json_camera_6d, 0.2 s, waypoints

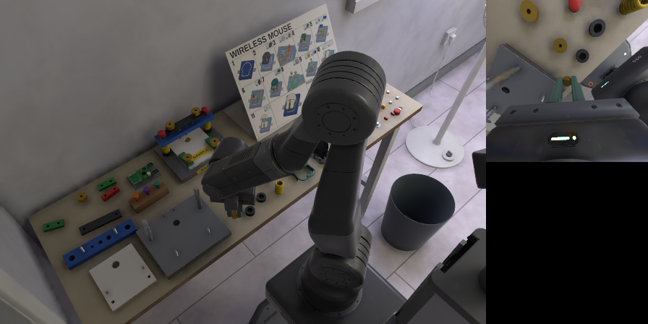R -22 133 1039, 2 63 77, 99 7 -9, 16. Base. Camera 945, -2 -63 -77
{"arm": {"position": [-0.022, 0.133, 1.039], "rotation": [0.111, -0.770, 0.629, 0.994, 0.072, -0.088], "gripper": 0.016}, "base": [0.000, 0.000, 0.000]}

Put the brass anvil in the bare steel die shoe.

{"arm": {"position": [-0.037, 0.113, 1.014], "rotation": [0.097, -0.772, 0.629, 0.995, 0.059, -0.081], "gripper": 0.000}, "base": [0.000, 0.000, -0.001]}
